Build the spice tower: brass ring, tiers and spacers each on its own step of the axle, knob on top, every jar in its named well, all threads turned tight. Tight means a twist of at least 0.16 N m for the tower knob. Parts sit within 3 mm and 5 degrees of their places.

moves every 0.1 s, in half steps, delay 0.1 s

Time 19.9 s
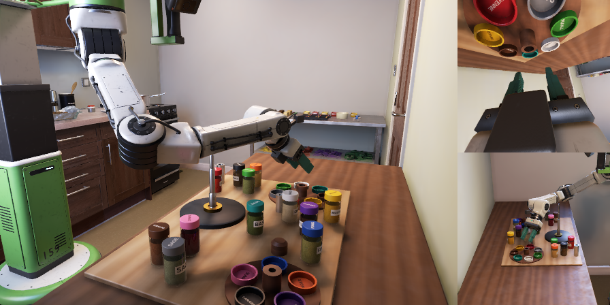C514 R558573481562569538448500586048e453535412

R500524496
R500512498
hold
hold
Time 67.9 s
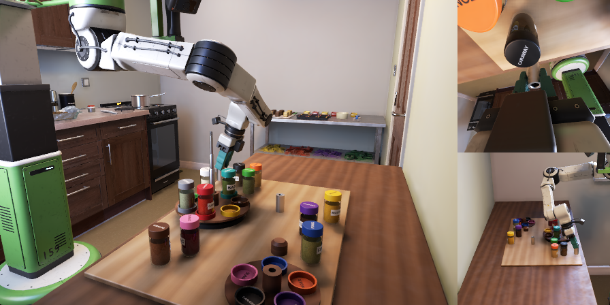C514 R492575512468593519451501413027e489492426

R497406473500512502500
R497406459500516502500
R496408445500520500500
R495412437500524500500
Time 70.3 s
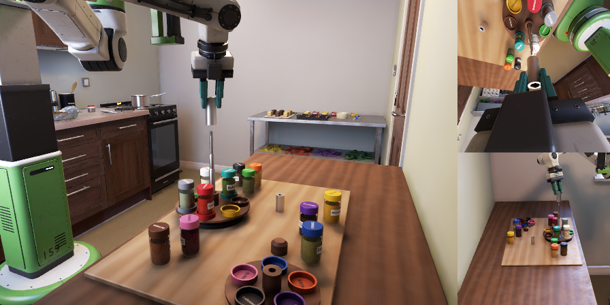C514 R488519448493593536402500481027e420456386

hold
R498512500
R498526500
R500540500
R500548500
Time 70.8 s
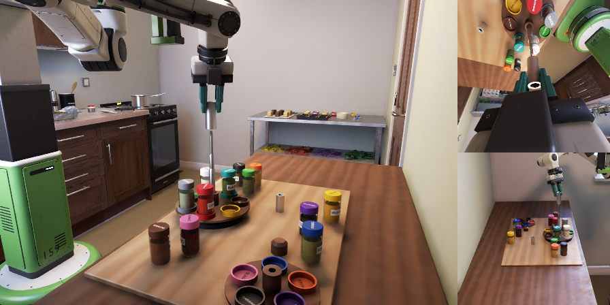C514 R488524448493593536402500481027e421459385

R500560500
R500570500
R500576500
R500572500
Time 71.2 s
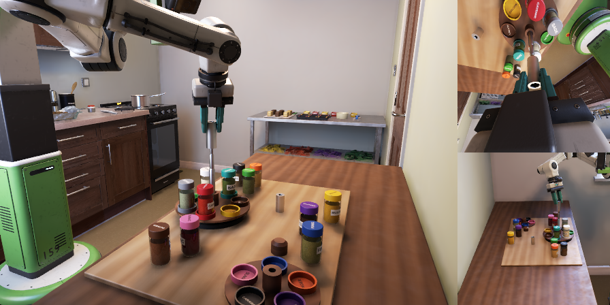C514 R488538448493593536402500481027e423468384

R500558500
R500544500
R500534500
R498528500
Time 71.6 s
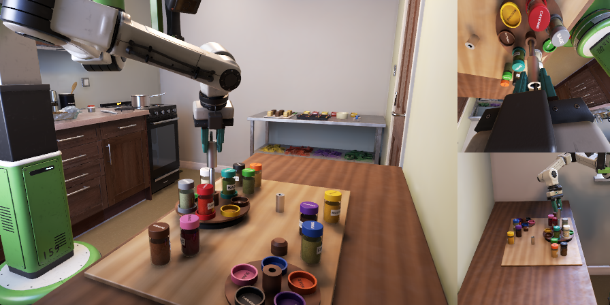C514 R488550449493593536402500481027e425474383

R500530500
R500536500e508518501
R500542500e508522501
R500540500e504522498
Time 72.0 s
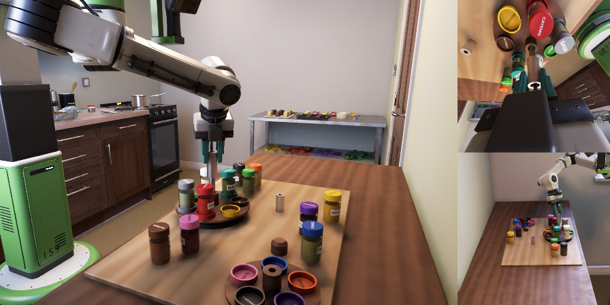C514 R488558448493593536402500481027e426478383

R500540500e506522499
R500538500
R500528500
R500518500500500500515
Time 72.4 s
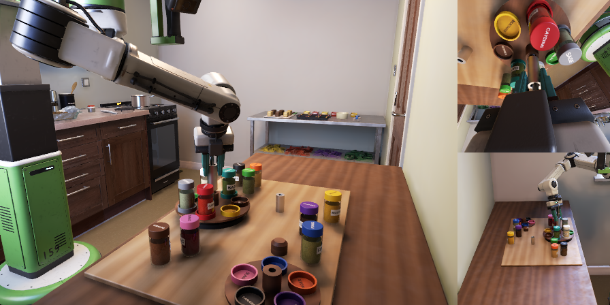C514 R488565448493593536402500481027e427483383

R500508500
hold
hold
hold
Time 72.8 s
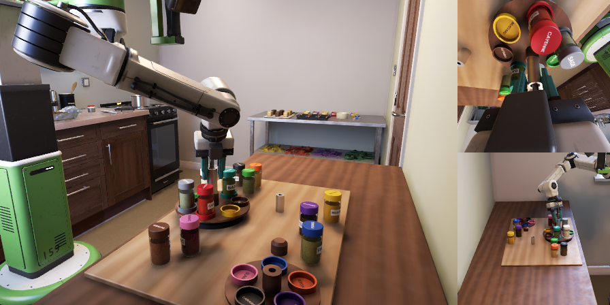C514 R488566448493593536402500481041e427484383

hold
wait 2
R500486500
R500470502
R498444502
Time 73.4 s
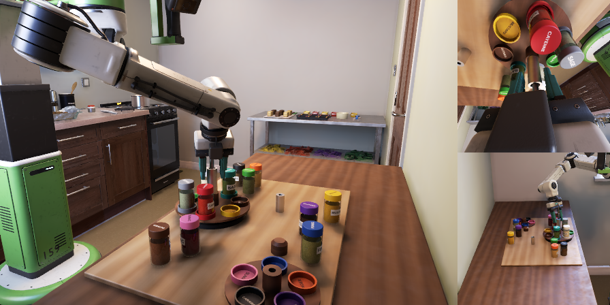C514 R488564448493593536402500481042e427482383

R497424506500502500500
R497420524494508499500
R498432548490514499514
R508456571486520498500
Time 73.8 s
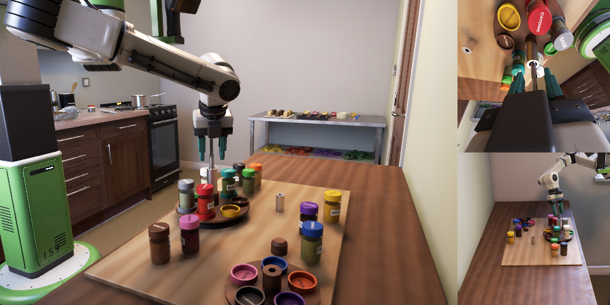C514 R487548454495594533401500486042e428470384

R518482587482526498500
R534502591480528500500
R549516584480530502500
R562526572480530502500
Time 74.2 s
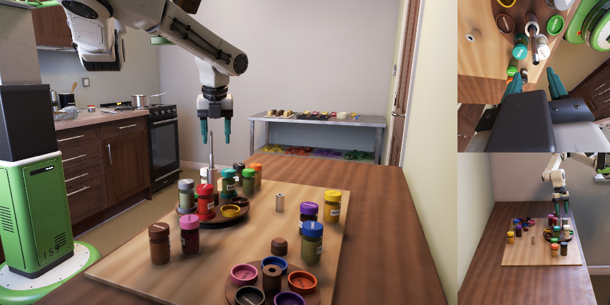C514 R494547472501598519400500506056e453459395

R569532564480528502500
R570542554482526502500
R569552546483524504500
R556564535485520504500
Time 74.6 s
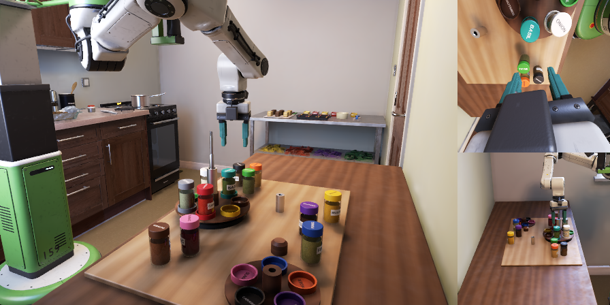C514 R507554483501600507403500523056e477461413

R541568527490516501500
R521556512494508499500
R507536505
R502518500500500500500
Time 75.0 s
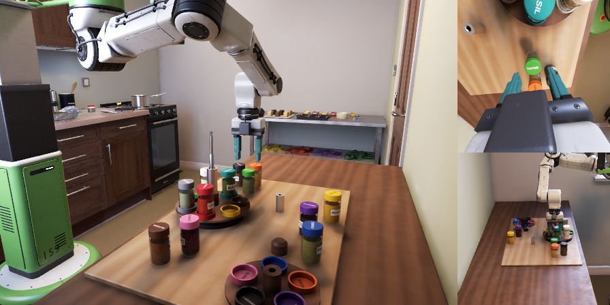C514 R515567487500600500405500532056e486469421

hold
R500500500
hold
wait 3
R500514498
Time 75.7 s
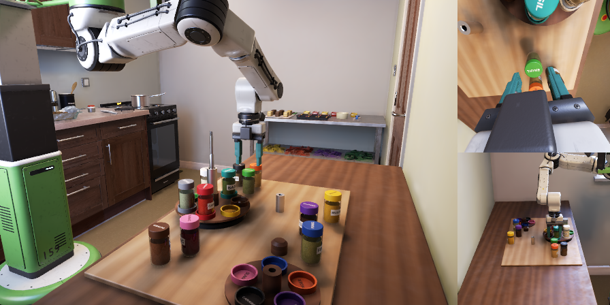C514 R515569488500600500405500532056e486470421

R500532498
R500550500
R498560500
R500554500
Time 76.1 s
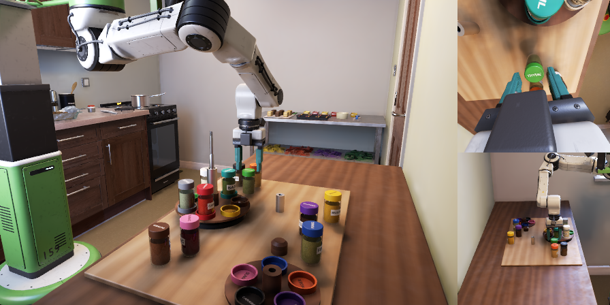C514 R515577487500600500405500532056e488476423

R500540500500500500478
R500522500
R498510500
hold
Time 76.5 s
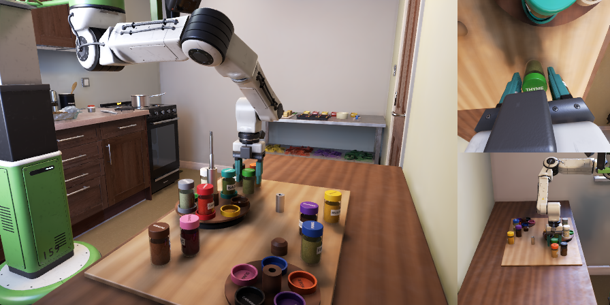C514 R515584487500600500405500532046e488480424

hold
hold
R500484500
R498464500
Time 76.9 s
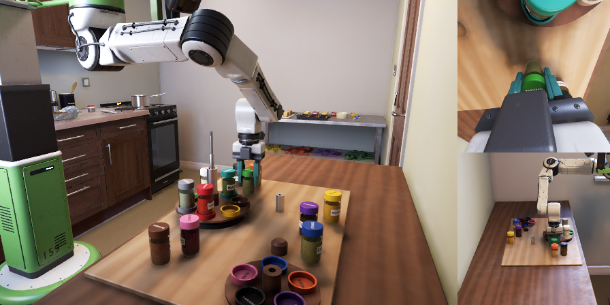C514 R515584487500600500405500532041e488480423

R495434495500500500490
R487410490
R468404478
R448410466
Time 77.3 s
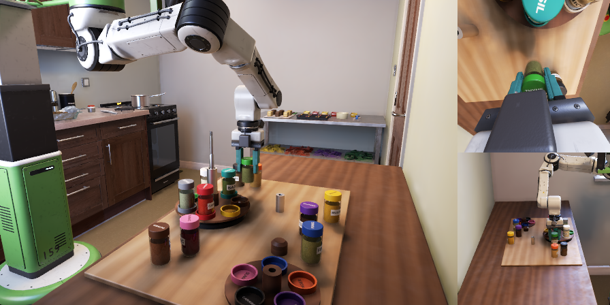C514 R513569486500600500405500532041e483467419

R433424454e439426453
R423436449e429436449
R418448444e417470436
R414456442e407480433
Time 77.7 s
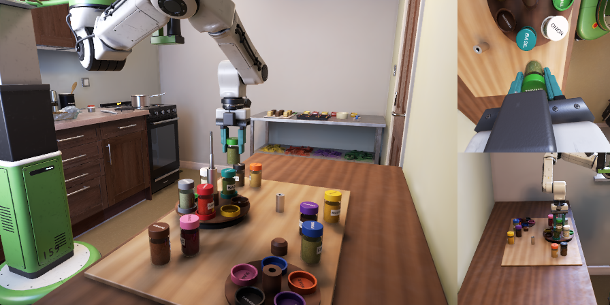C514 R498554476500600500405500532041e468455407

R413470437e399494432
R410488439e397510436
R418520444e412524445
R431550452
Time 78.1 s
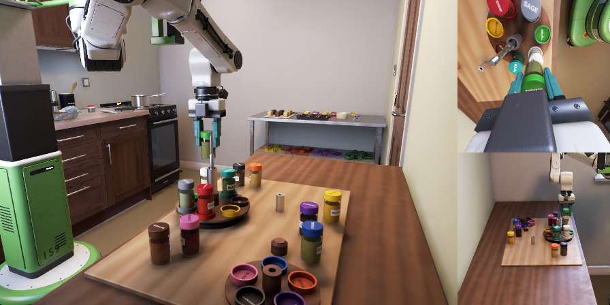C514 R479549463500600500405500532041e447456393

R451576468
R472586483
R489570493
R496544498
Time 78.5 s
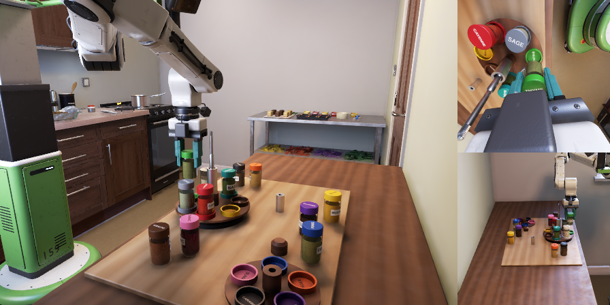C514 R470565457500600500405500532041e444468389

R500520500
R500508500
hold
hold
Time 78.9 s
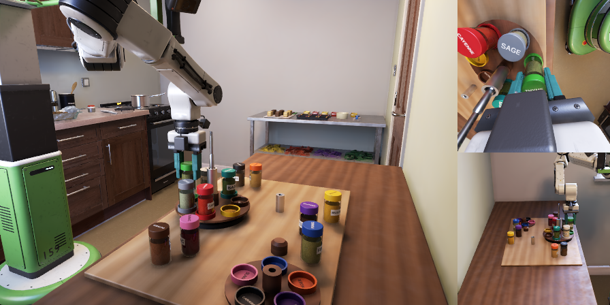C514 R470570456500600500405500532041e445470389

hold
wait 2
R502510500
R502522500
R500526500
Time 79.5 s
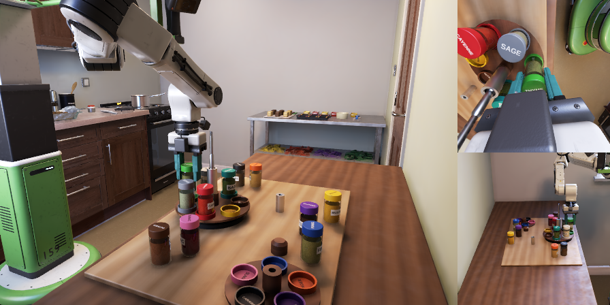C514 R471572456500600500405500532041e446472389

R500524500
R500520500
R500516500500500500515
R500508500
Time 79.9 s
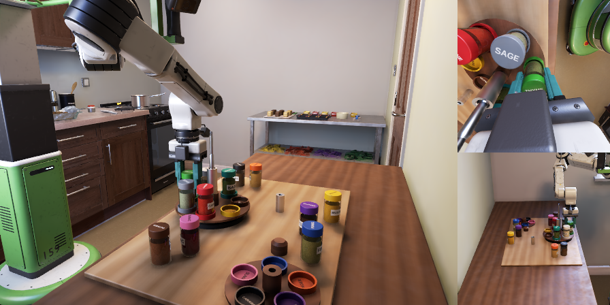C514 R471577456500600500405500532041e447476389

hold
hold
hold
hold
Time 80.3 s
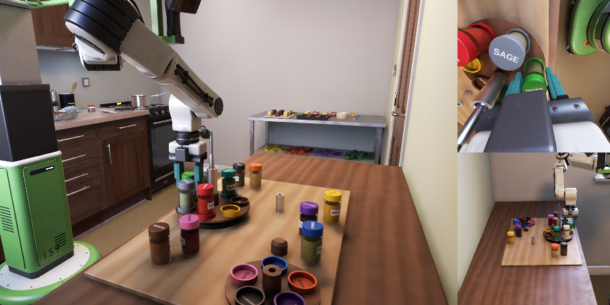C514 R471577456500600500405500532056e447476389

hold
hold
R500486500
R498470500
R496446498
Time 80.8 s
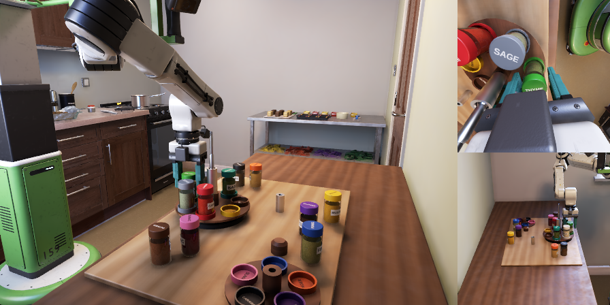C514 R471574456500600500405500532056e446474389

R495426491
R487420470500498500500
R476428447500496500500
R466446426500494500500e367446483
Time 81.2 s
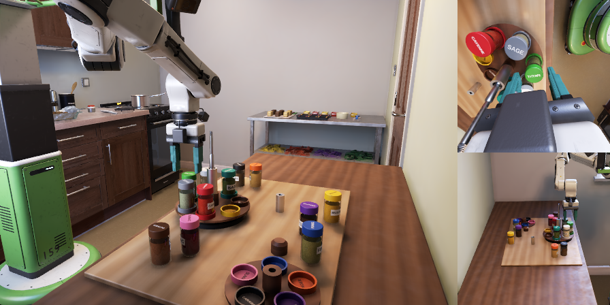C514 R469560452500600500405500531056e434458388

R464464415500494500500e351478483
R462480407500494500500e354490493
R467488402500492500500e361510500
R473496400500492500500e380518506
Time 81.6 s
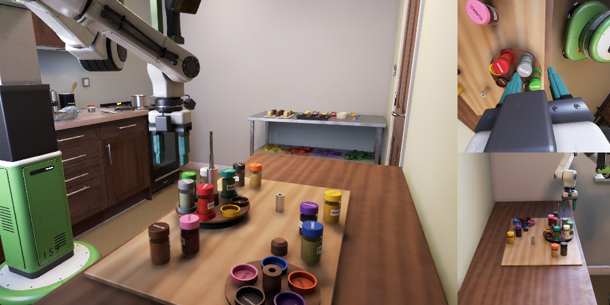C514 R461553434500600500404500527056e403455386

R480502399500492500500
R489508400500492500500
R502514400498492500500
R513522403498492500500
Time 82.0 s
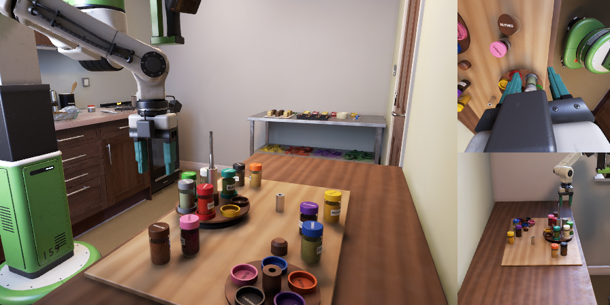C514 R458554412500600501402500521056e388458388

R521532408500494500500
R523548424500494500500
R523556444
R516548470498498500500
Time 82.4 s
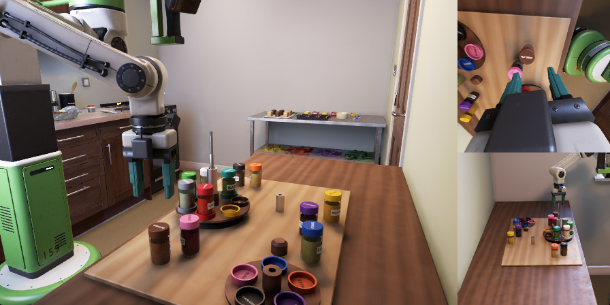C514 R463564393500600501401500517056e390467385

R505534489498498500500
R502516498
R500506500
hold
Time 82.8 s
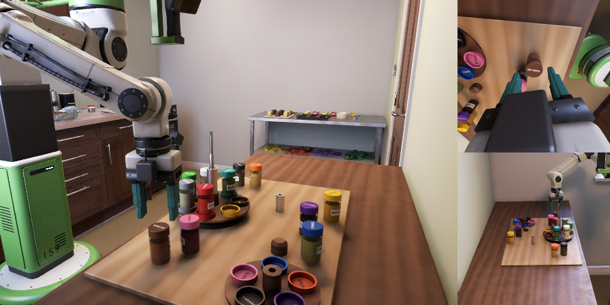C514 R464569391500600500401500516056e391470385

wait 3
R500500500
hold
hold
R500510500
R500524502
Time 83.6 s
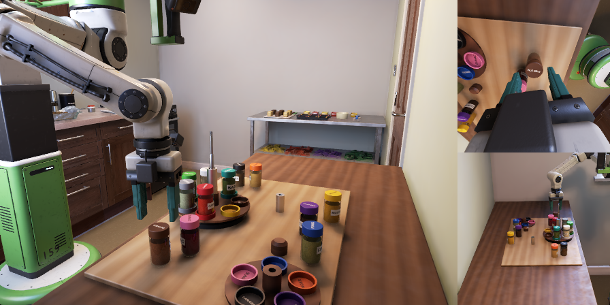C514 R464569391500600500401500516056e392471385

R500542502
R500554500
R500560500
R500558500
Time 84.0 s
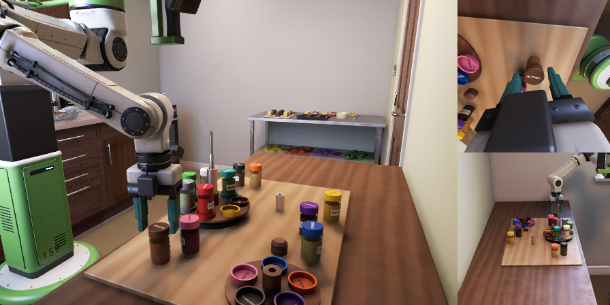C514 R464579392500600500401500516056e394478384

R500546502
R500530500500500500477
R500516500
R500508500
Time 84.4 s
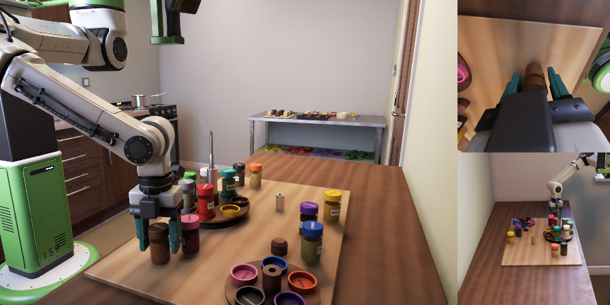C514 R464588392500600500401500516053e395483383

hold
hold
hold
R500486500
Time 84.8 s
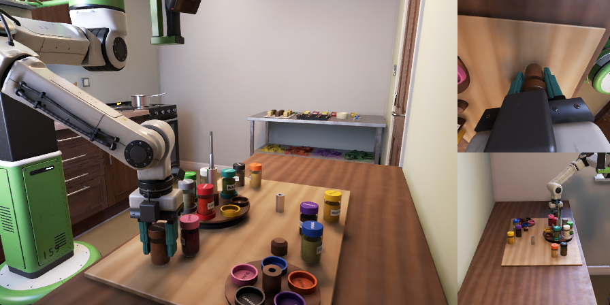C514 R463588392500600500401500516042e395483383

R500470500
R500442500
R502418500
R513406506
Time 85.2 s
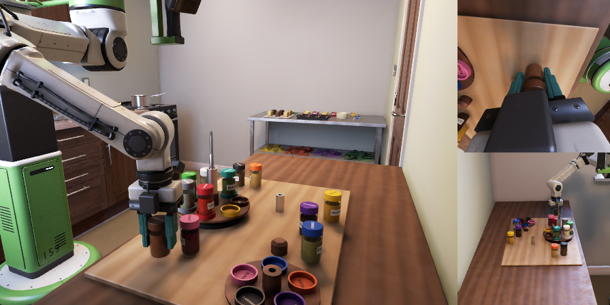C514 R464577392500600500401500516041e394475384

R531410514500498500500
R553428526500496500500
R572446539500494500500
R583464552500494500500
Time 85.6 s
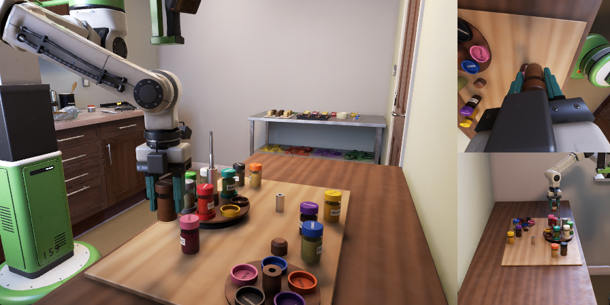C514 R472562396500600500401500514041e401466384

R584476558500494500500
R579488566500492500500
R574494573500492500500
R567498580500494498500
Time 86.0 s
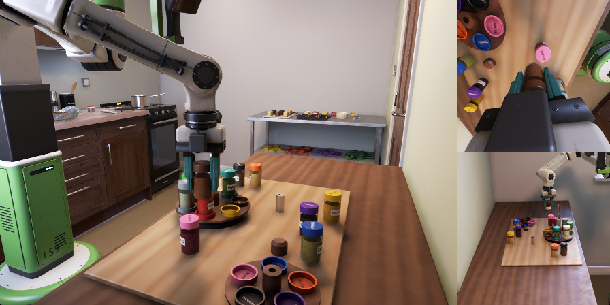C514 R489558409500600500400500509041e421466384

R559502585500494498500
R550506592500492500500
R541512595500492500500
R531520596502494500500
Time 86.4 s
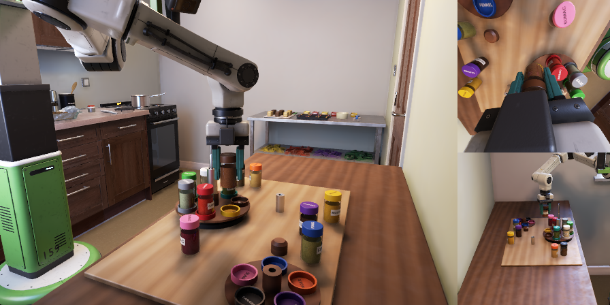C514 R501559427500600500400500503041e440468388

R523530593502494500500
R517544582500494500500
R510554566
R506546539500498498500
